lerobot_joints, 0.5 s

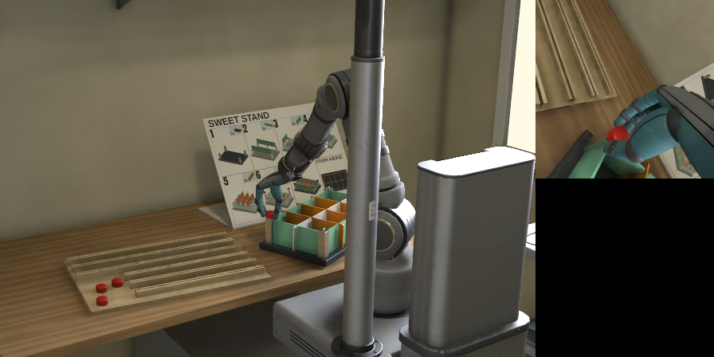R joints -33 14 -46 120 62 32 -81, 487 -4 944, 0 0 -100, 92 39 0, 20, tips 13 22 105, 18 54 106, 3 55 105. Torso joints 530. Base. Camera -1020 942 1597, 81 -50 -30, -53 -85 0
{"j1.pos": -33.5, "j2.pos": 13.6, "j3.pos": -46.2, "j4.pos": 119.7, "j5.pos": 61.8, "j6.pos": 32.4, "j7.pos": -80.7, "grip.pos": 25, "thumb_x.pos": 12.8, "thumb_y.pos": 22.1, "thumb_z.pos": 105.1, "index_x.pos": 17.9, "index_y.pos": 53.6, "index_z.pos": 105.8, "middle_x.pos": 3.3, "middle_y.pos": 55.4, "middle_z.pos": 105.3, "t1.pos": 529.9, "forward.pos": 0.0, "left.pos": 0.0, "turn_left.pos": 0.0}

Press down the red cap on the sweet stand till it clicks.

{"j1.pos": -33.7, "j2.pos": 13.4, "j3.pos": -46.3, "j4.pos": 119.7, "j5.pos": 61.4, "j6.pos": 32.3, "j7.pos": -80.3, "grip.pos": 2, "thumb_x.pos": 13.6, "thumb_y.pos": 33.6, "thumb_z.pos": 102.5, "index_x.pos": 17.2, "index_y.pos": 45.0, "index_z.pos": 104.3, "middle_x.pos": 3.3, "middle_y.pos": 51.7, "middle_z.pos": 104.7, "t1.pos": 529.9, "forward.pos": 0.2, "left.pos": 0.1, "turn_left.pos": 0.0}
